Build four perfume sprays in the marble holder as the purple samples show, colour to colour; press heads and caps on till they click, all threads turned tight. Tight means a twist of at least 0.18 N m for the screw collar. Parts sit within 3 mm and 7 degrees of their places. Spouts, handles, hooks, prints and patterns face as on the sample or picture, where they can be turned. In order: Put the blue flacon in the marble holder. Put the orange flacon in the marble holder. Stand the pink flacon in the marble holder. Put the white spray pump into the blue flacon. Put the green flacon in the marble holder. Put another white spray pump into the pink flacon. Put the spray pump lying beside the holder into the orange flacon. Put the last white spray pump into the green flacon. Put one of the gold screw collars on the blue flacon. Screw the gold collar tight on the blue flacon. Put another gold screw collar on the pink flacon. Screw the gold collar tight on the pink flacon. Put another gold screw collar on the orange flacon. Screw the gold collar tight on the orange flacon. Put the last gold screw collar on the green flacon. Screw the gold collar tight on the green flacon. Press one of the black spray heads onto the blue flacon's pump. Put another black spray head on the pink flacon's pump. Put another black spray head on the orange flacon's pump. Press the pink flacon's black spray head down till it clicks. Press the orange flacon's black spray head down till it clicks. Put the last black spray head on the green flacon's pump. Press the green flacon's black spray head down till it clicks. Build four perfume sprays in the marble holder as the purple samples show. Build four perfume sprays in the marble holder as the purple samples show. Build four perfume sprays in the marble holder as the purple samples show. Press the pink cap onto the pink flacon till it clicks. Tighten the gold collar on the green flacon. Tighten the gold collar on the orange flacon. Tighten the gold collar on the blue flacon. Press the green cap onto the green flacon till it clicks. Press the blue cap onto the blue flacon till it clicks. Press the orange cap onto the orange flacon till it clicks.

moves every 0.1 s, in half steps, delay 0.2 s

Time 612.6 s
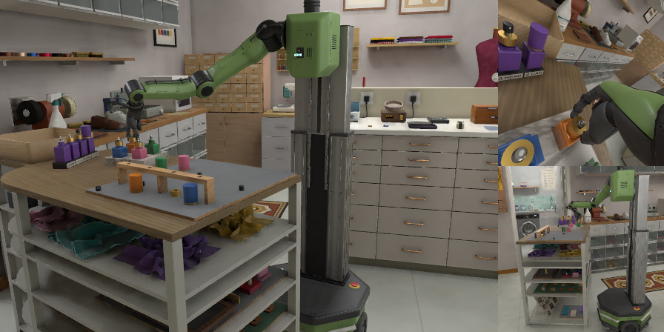C514 R379572680500600500467501595003t499534624i531560626m506545570r490542561e451519695

Rt512507499
Ri493490496
Rt512508497i493489496
Rt512510496i493489495
Rt513511496i494489496
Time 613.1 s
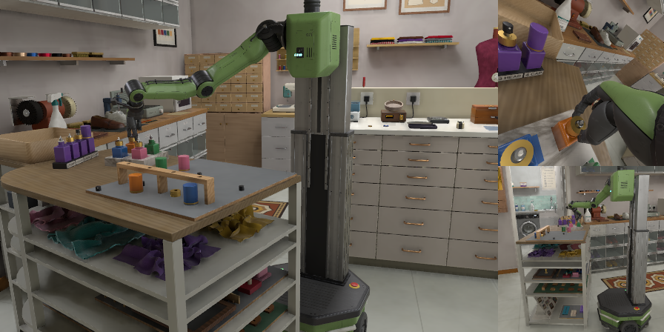C514 R379572680500600500467500595006t504532624i527562626m506545570r490542561e451519695

Ri495488496
Rt510513496
Rt504498500i497502500
Rt502495500i498505500
R500500500500500500500t501495500i499506500
